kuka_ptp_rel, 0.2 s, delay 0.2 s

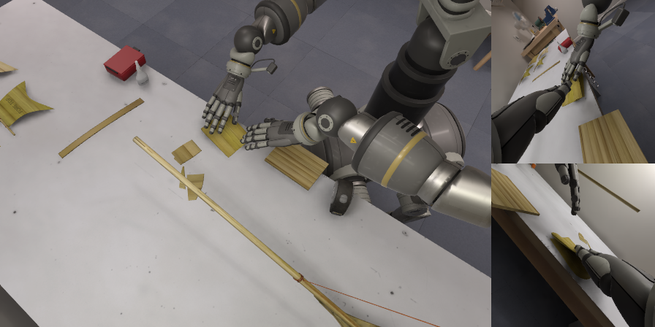R joints 27 17 -41 83 -134 41 149, 533 14 735, 13 17 -98, 54 81 21, 25, tips 45 87 64, 22 119 83, 3 129 85, -15 123 80, -33 103 71. L joints 26 57 -54 122 26 -50 34, 433 169 804, -2 1 -100, -87 50 2, 23, tips 47 -87 63, 22 -121 81, 4 -123 91, -15 -122 82, -34 -103 72. Torso joints 257. Camera 578 566 1466, -8 -48 -87, -99 14 1

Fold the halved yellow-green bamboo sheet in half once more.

R: PTP_REL {A1 0.00, A2 0.03, A3 0.03, A4 -0.01, A5 0.07, A6 -0.01, A7 -0.05}
R: GRIP(8.8)
R: SET_thumb({thumb_x 1.4, thumb_y 0.6, thumb_z -1.0})
R: SET_ring({ring_x 0.4, ring_y -1.1, ring_z 1.2})
L: PTP_REL {A1 -0.17, A2 -1.91, A3 -0.63, A4 -2.96, A5 -0.66, A6 0.68, A7 -0.82}
L: GRIP(25.0)
